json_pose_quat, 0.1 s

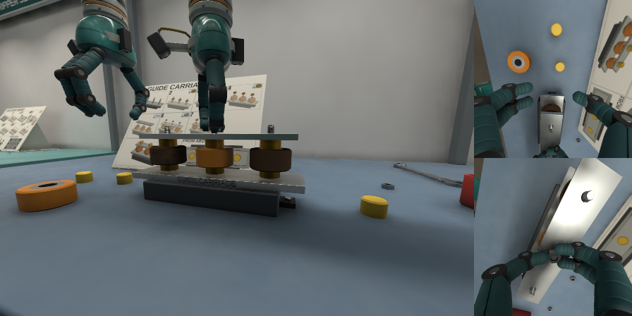R 423 131 103, 0 0 -100, 87 49 0, 9, tips 0 -14 129, 12 10 129, -12 13 131. L 425 321 135, 1 -1 -100, 100 0 1, 58, tips 0 38 136, 12 -37 137, -12 -37 137. Base. Camera 182 26 101, 95 27 -14, 27 -96 0
{"right": {"position": [0.423, 0.131, 0.103], "rotation": [0.002, 0.507, 0.862, -0.001], "gripper": 0.009, "thumb": [0.000, -0.014, 0.129], "index": [0.012, 0.010, 0.129], "middle": [-0.012, 0.013, 0.131]}, "left": {"position": [0.425, 0.321, 0.135], "rotation": [0.005, 0.708, 0.706, 0.000], "gripper": 0.058, "thumb": [0.000, 0.038, 0.136], "index": [0.012, -0.037, 0.137], "middle": [-0.012, -0.037, 0.137]}, "base": [0.000, 0.000, 0.000]}

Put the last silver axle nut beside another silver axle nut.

{"right": {"position": [0.424, 0.130, 0.103], "rotation": [0.002, 0.322, 0.947, -0.001], "gripper": 0.000, "thumb": [0.000, -0.010, 0.127], "index": [0.012, 0.008, 0.128], "middle": [-0.012, 0.009, 0.128]}, "left": {"position": [0.425, 0.321, 0.136], "index": [0.012, -0.037, 0.138], "middle": [-0.012, -0.038, 0.137]}}
